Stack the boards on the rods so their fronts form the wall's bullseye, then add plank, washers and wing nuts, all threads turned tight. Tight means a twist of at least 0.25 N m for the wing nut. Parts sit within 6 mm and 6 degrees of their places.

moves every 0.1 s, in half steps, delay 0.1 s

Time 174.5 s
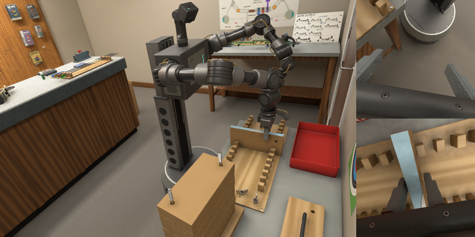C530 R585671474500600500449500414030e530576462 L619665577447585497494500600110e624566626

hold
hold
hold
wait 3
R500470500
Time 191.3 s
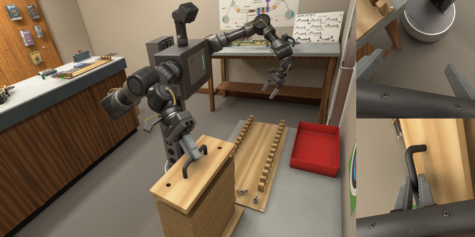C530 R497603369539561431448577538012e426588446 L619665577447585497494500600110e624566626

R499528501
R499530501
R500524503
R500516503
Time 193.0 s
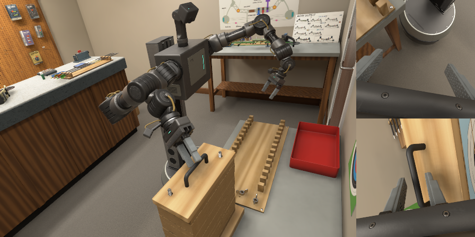C530 R494607374539561431449577538034e421593448 L619665577447585497494500600110e624566626

R478478543501500501500
R486498531503500503500
R493510524e489492506 Le500500500
R495512523504502501500e485486510 Le500500500
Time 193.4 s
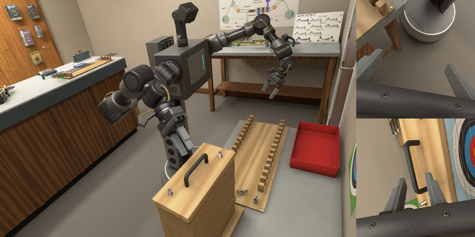C530 R491604381539561431448576539034e420594449 L619665577447585497494500600110e624566626

R495514526504502501500e485484510
R493510527503500503500e485484510 Le499498499
R493508524503500503500e486488511
R493512524e486490511
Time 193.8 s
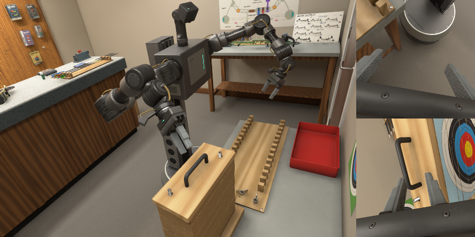C530 R490607386537564432447574541034e416591451 L619665577447585497494500600110e624566626

R495512526504500501500e487490510
R491536547509502506500e482484516
R488562572514502508500e475480520
R486582592517502511500e471474524
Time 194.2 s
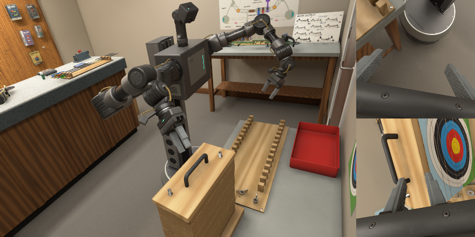C530 R488614395534568435445570546034e412588454 L619665577447585497494500600110e624566626

R484588596520502511500e472462526
R484590596520504511500e480448523
R484590596521504512500e492440517
R486584592519502512500e503440511
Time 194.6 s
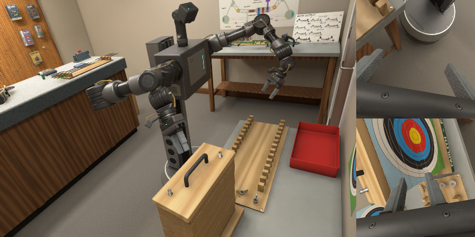C530 R486632414527578444442560555034e408579459 L619665577447585497494500600110e624566626

R488574584516502510500e509444506
R491560567511500506500e510456504
R494542547e511468503
R496524527504500501500e508482500
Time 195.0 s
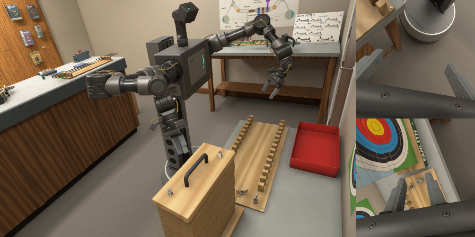C530 R484643427523583450439553560034e409571459 L619665577447585497494500600110e624566626

hold
hold
hold
hold
hold
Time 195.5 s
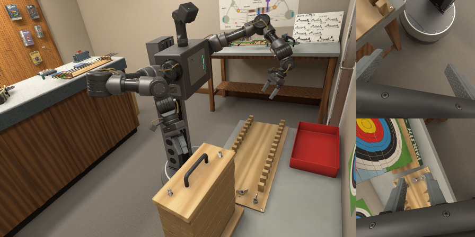C530 R483645429522584451439552561034e410569459 L619665577447585497494500600110e624566626

R500502500
hold
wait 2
R500498500 L500498500
R500492500e500494500 L500492500e503496503
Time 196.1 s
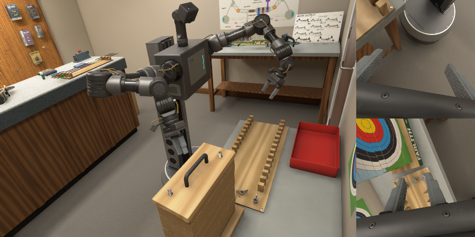C530 R483645429522584451439552561034e410569459 L619665577447585497494500600110e624566626

R500482500e500482500 L500482500e503486503
R500470500e500470500 L501470501e501472501
R500462500e500462500 L500462503e500462500
R500452500e499454501 L500452500e499452501
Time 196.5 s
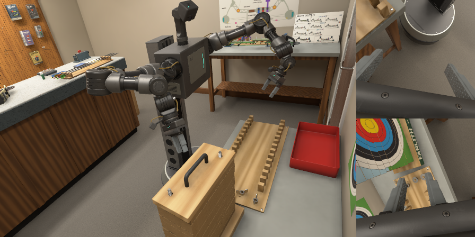C530 R484642429522584451439552561034e410566459 L619662577447585497494500600110e624563626

R500446500e499450501 L500446500e499448501
R500446500e499450501 L500446500e499448501
R500448500e499452501 L499450501e499452501
R500456500e500456500 L500456500e500456500
